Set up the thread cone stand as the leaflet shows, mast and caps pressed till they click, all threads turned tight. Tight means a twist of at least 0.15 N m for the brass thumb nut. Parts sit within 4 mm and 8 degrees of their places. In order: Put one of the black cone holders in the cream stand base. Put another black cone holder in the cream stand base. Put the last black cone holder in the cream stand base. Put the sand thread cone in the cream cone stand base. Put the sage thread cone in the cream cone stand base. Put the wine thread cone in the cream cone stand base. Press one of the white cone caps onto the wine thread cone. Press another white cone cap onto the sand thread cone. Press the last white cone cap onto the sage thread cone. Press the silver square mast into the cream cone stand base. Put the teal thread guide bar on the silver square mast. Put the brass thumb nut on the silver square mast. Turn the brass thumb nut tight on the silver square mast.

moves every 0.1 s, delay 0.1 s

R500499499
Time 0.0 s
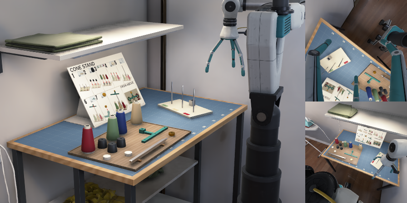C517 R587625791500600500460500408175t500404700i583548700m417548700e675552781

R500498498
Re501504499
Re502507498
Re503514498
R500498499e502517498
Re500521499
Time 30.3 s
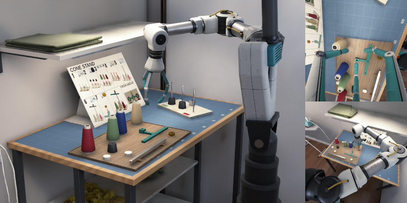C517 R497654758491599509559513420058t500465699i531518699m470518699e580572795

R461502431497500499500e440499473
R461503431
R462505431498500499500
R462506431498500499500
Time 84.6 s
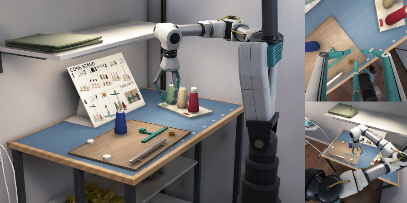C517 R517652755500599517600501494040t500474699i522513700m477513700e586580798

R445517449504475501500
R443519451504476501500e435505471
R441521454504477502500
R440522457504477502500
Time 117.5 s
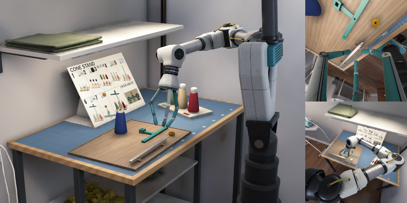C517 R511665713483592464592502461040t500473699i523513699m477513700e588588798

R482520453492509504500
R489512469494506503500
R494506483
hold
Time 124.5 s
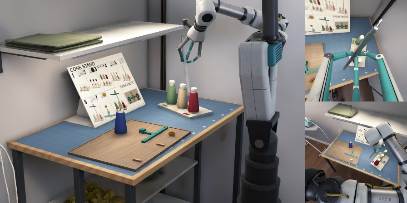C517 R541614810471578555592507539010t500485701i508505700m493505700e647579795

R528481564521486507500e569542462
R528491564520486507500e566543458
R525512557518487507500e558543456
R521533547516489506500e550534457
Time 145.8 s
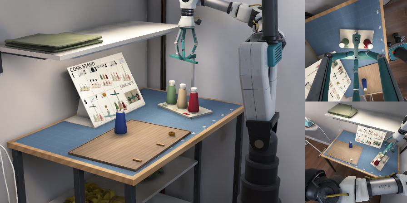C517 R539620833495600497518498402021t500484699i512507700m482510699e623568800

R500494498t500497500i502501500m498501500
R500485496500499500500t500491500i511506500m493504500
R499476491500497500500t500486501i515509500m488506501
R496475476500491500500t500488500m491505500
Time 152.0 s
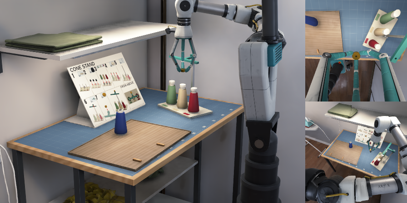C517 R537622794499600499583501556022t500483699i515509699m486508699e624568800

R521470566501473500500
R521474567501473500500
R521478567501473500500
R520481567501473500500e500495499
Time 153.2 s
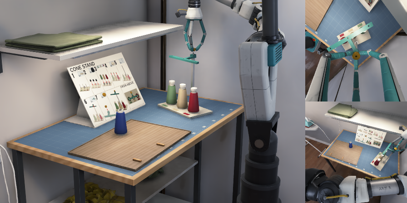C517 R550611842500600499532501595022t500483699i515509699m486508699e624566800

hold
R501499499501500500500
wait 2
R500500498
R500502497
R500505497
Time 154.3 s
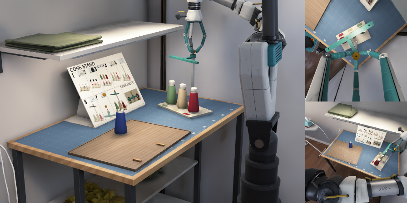C517 R550614842500600500532500595022t500483698i515509699m486508699e625567800

hold
hold
R500500499500509500500
R500500499500521500500t500509497i484493494m518492493
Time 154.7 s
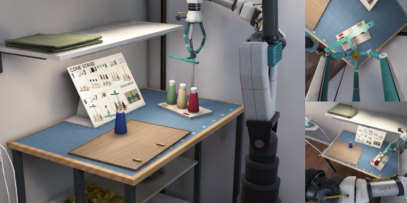C517 R550614842500600500533500594022t500483698i515509699m486509699e626568800

R500500499500539500500i484494495m517492494
R500500499500555500500t500509498i485494495
R500500499499566500500t500508498m516492494
R500500499499572500500i485495495e498499500
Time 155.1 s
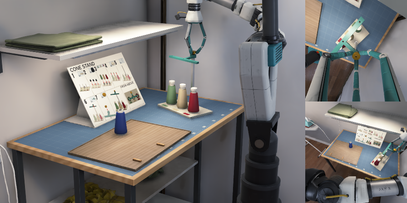C517 R550614842500600500573500569022t500483698i515509699m486509699e625568800

R500500499500574500500
R500500498500575500500
R501500498500575500500
R501500498500575500500
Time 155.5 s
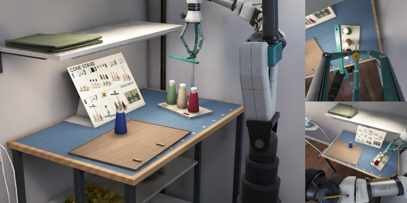C517 R550614842499600500600501498022t500483698i515510699m486509699e625568800

R501500499500575500500e499498500
R501500498500575499500
R500500498500575500500
R500500498500575500500
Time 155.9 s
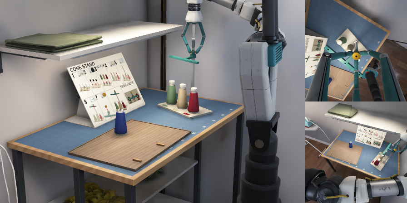C517 R550614842500600500569500428022t500483698i515510699m486509699e625567800

R501500498500575500500
R501500498499575500500
R500500498499575500500
R500500498499575500500e499500500
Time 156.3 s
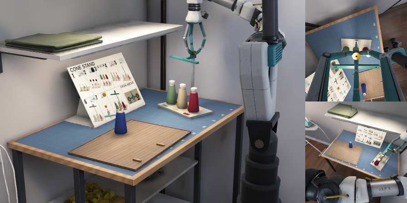C517 R550614842499600500508500400022t500483698i516509699m486509699e626568800

R500500498500575499500
R500500498500575499500
R500500498500575499500
R500500498500575500500
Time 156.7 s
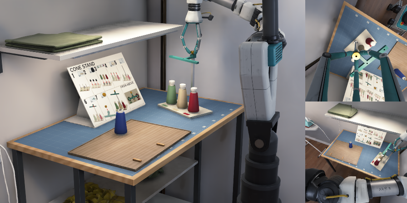C517 R550614842500600500435500424022t500483698i516509699m486509699e625568800

R500500498500575500500t500507498i485496496m515491495e499500500
R500500498500573500500
R500500498500566500500
R500500498500555500500
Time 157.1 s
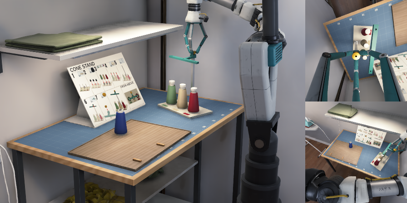C517 R550614842500600500400500491022t500482699i515509699m486508699e625568800

R501500498500537500500
hold
R501500498500509500500
hold
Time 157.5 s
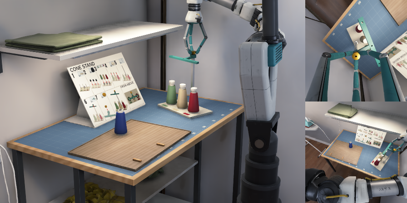C517 R550614842500600500405500530022t500482699i515509699m485508699e625568800

R500500499
hold
Ri487496496m516493494
Rt500506499i490497497m512495496
Rt500502500i497499499m504498499
Rt500499500i500501500m499500500
R501499498500499500500i501501500m499501500
R501497498500497500500t500498500i501501500m498501500
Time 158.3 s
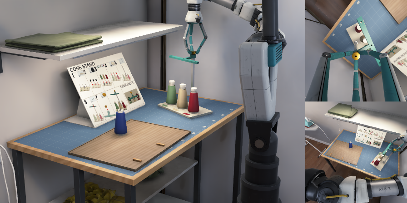C517 R550615842500600500405500531025t500481699i516510699m484508699e625568800

R501497498500489500500t500498500i502501500m498501500
R501496498500478500500t500497500i503502500m497502500
R501497498500460500500i503502500m496503500
R500498498500444500500e499496499
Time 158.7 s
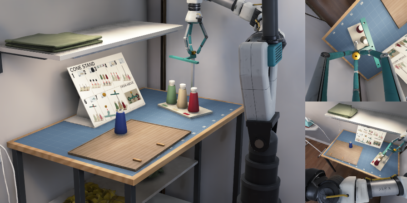C517 R550614842500600500402500519031t500478699i519511699m481510699e625568800

R500498498500433500500t500499500i502500500
R500498498500427500500
R501498498500425500500
R501499498500425501500
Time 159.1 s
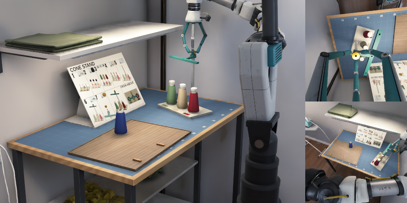C517 R550614842500600499417500444035t500476699i521512699m479512700e625567800

R501499498500425501500
R501499498500425501500
R501499498501424500500
R500498498501424500500e499500500
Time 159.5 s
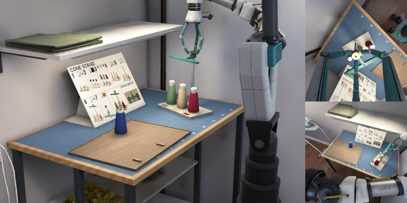C517 R550614842500600499472499404036t500476699i521512699m479512700e625568800

R500498498501424500500
R500498498500424500500
R501499499500424500500
R501499499500424500500e498499500
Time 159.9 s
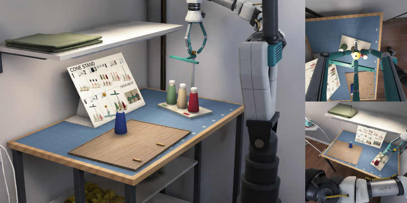C517 R550614842500600499558499419036t500476699i521512699m479512700e625568800

R501498499500424501500
R501498498500425501500
R500498498500425501500
R500499498500424501500
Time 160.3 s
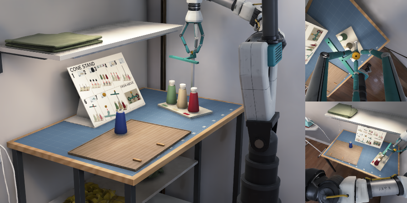C517 R550614842500600499599500484036t500476699i521512699m479512700e625568800

R500499498500424500500e498500500
R501498498501424500500
R501498498501424500500
R501498498500424501500
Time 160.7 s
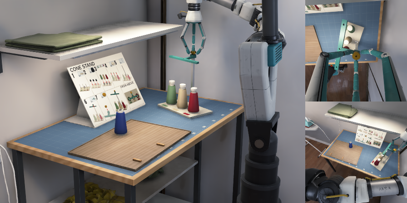C517 R550614842500600500586500552036t500476699i521512699m479512700e625568800

R501499498500425500500e499500500
R501499499500425500500
R500498499500425500500
R500498498500426500500
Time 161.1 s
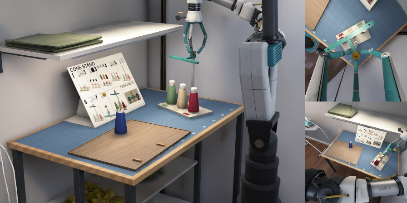C517 R550614842500600500513500599036t500476699i521512699m479512700e625568800

R500498498500434500500
R501499498500445500500e500497499
R501498498500463501500
hold
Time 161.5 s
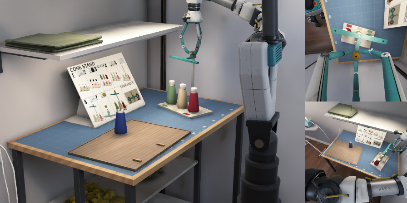C517 R550614842500600500453500588036t500476699i521512699m479512700e625567800

hold
R501499499500497500500
hold
hold
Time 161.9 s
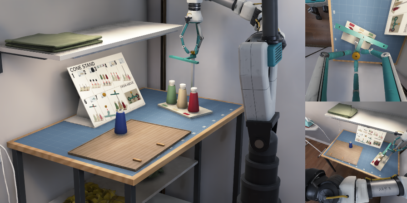C517 R550614842500600500446500584036t500476699i521512699m479512700e626567800

R500499498
hold
hold
R500498497
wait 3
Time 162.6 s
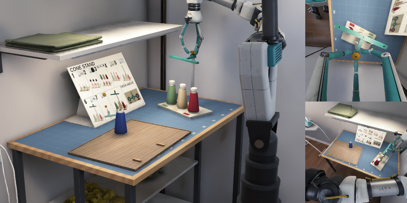C517 R550614842500600500446500584036t500476699i521512699m479512700e626567800

hold
Rt500504500i496498500m504498500
Rt500509500i492495500
Rt500504500i496498500m504498500
R501498498500502500500t500504500i496498500m504498500
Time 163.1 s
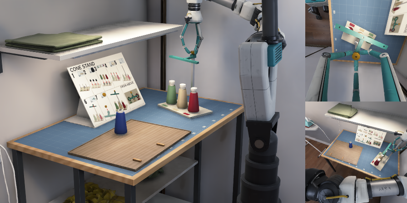C517 R550614841500600500446500584025t500482699i516509699m482510700e626567800

R501498498500510500500t500498500i500501500m505497500
R501498498500521500500t500503500i496498499m504498499
R501499498500539500500t500507498i491495497m508495497
R500499498500555500500t500508498i490494497m509494496
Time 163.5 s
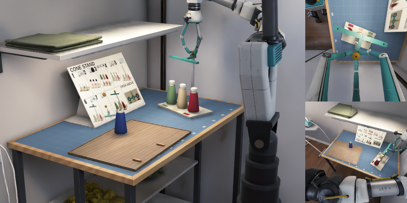C517 R550614841500600499462500592023t500483699i515508699m484511700e626567800

R500498498500567500500i490496497m509493496
R500498498500573500500
R501498498500575500500i490497497m508493497
R501498498500576500500
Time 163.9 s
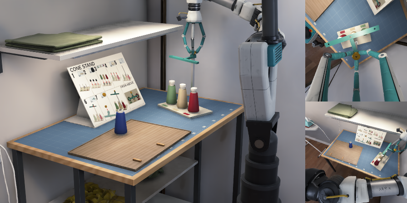C517 R550614842500600500533501595022t500483699i515507699m485511699e625568800

R501498498500576500500e499498500
R501498498500576500500t500507498i488496496m509492496
R501498497500576500500t500508497i486496495m510491495
R501498497500576500500t500509497i485495495m512490495
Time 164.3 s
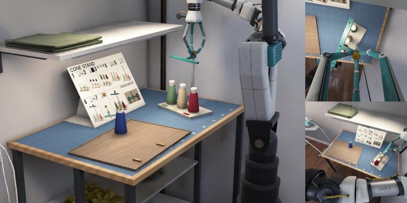C517 R550614842499600500590501543022t500484699i515507699m485510699e626567800

R501498497500576500500
R501498497499576500500
R500498497499576500500i484496495m511491496
R500498497499576499500e498498499
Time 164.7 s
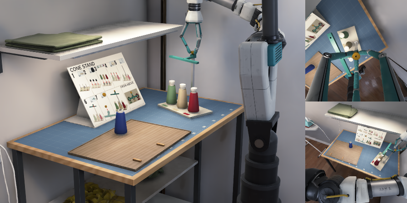C517 R550614842499600500597501474021t500484699i515507699m485510699e626568800

R500498497500576499500
R500498496500576499500
R500498496500576500500
R500498496500576500500
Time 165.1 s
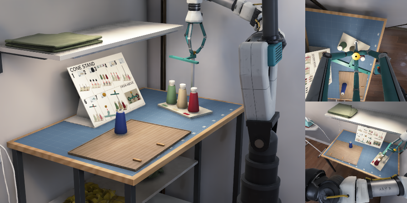C517 R550614842500600500540500408022t500483699i515507699m485510699e626568800

R499498497500576500500
R499498497500576500500e498498500
R499498497500576500500
R499498497500576500500
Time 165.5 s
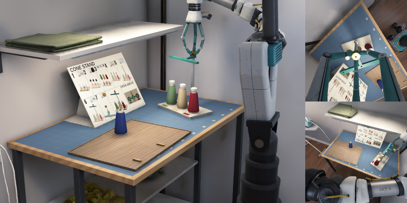C517 R551614842500600500471500404021t500483699i514507699m484509699e626568800

R499498497500575500500
R499498498500575500500
R499498498500576500500
R499498498500575500500
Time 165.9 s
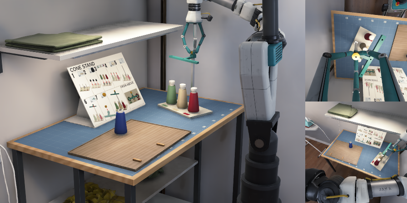C517 R550614841500600500407500462021t500483699i514508699m484509699e626568800

R499498498500567500500e499497499
R500498499500555500500
R500498499500536500500t500510497i486497495m513493495
R500498499500520501500
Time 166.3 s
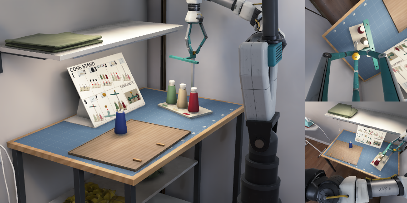C517 R550614841500600500402500520021t500483699i514508699m484509699e625567800

hold
hold
R500498499500501500500
hold
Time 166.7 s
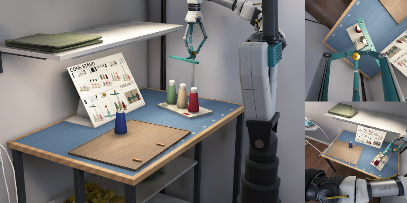C517 R550614841500600499405500532021t500483699i514508699m484509699e626567800

hold
Rt500507498i489497497m510494497
R500498498500499500500t500502499i496499499m503498499
R500498498500498500500t500499500i501500500m499500500
R501498498500496500500t500499500i501501500m499501500
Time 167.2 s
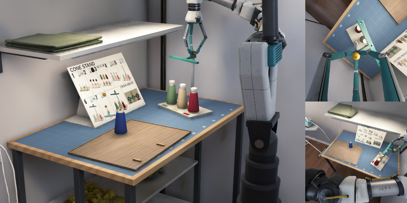C517 R550614841500600499405500532023t500482699i514508699m483510699e625567800

R501499499501489500500t500499500i502502500m499501500
R501499499501478500500t500498500i502502500m498502500
R501499499500460500500t500496500i503502500m497502500
R500498498500444500500t500496500
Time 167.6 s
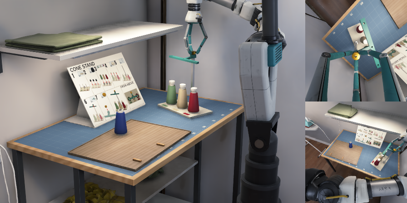C517 R550614842500600500402500519028t500480699i517510699m481511700e626567800

R500498498500433500500t500498500i503502500
R501498498500428501500t500499500
R501499498500426501500i502501500
R501499498500425501500e500500500
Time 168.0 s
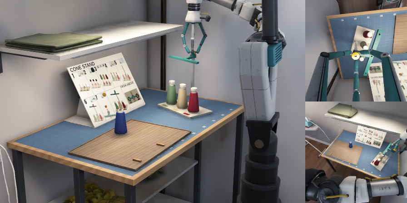C517 R550614842500600499417499444035t500476699i520512699m479512700e625568800

R501499498501424500500
R500498498501424500500
R500498498501424500500
R500498498500424500500t500499500
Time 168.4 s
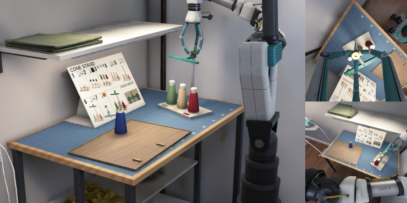C517 R550614842500600500482500402035t500476699i521512699m479512700e626568800

R501499498500424500500
R501498498500424500500e498499500
R501498498500425501500
R501498498500425501500
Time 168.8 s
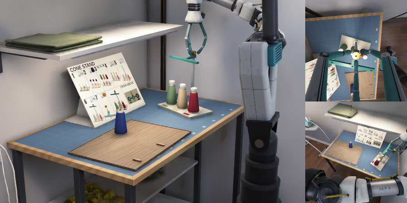C517 R550614841500600499558499418036t500475699i521512699m479512700e625568800

R501498498500425501500
R501499499501424500500
R500499499501424500500e500498499
R500499498501424500500
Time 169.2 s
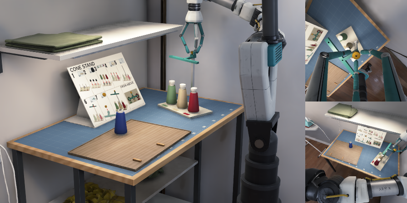C517 R550614842500600500599500484036t500475699i521512699m479512700e625568800

R500498498500424501500
R501498498500425501500
R501498498500425500500
R501498498500425500500
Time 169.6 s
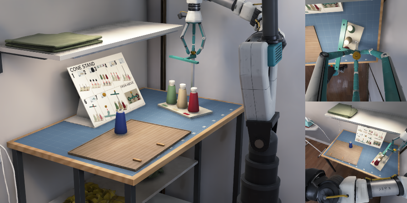C517 R550614842500600500581501559036t500475699i521512699m479512700e626568800

R500498498500424500500
R500499498500424500500e498499500
R501499499500424500500
R501498499500426501500
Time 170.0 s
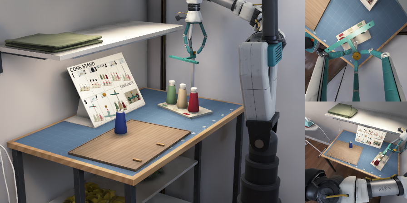C517 R550614842500600500514500599036t500475699i521512699m479512700e625568800

R501498498500434501500
R501498498500445500500
R500499498500463500500
hold
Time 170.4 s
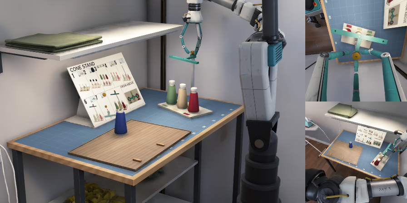C517 R550614841500600499453500588036t500475699i521512699m479512700e626568800

hold
hold
hold
hold
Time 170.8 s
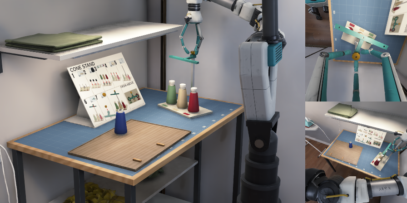C517 R550614841500600499447500585036t500475699i521512699m479512700e625568800

Rt500502500i498499500m503498500
Rt500507500i496498500m505497500
Rt500510500
R501498498500502500500t500504500i496498500m505497500
R501498498500510500500t500499500i496498500m500500499
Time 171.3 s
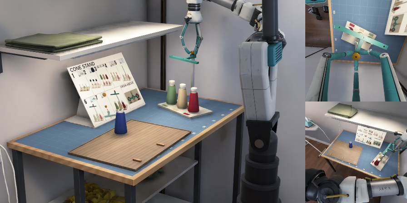C517 R550614841500600499447501585025t500482700i516510699m483510700e625568800

R501498499500521500500i496498500m500500499
R501499498500539500500t500504499i497498499m506496498e501498499
R501499498500555500500t500509498i492496497m511493497
R501499498500567500500t500510497i490495496m513492496
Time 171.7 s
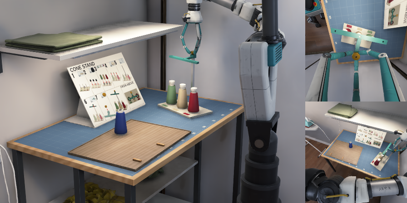C517 R550614841500600499477501597023t500483699i515507699m484510699e626567800

R501498498500573500500t500507498i490497497m510492497
R501498498500575499500
R501498498500576499500
R501498498500576499500i489497496m510491496
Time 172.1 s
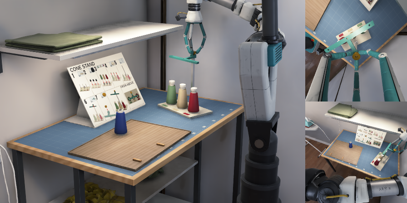C517 R550614842500600499542501591022t500484699i516507699m485511699e626568800

R501499498500576500500t500508498i487496496m512490496e499499500
R501499498500576500500t500509497i486495495m513490495
R501498497500576500500i485495495m513489495
R501498497500576500500
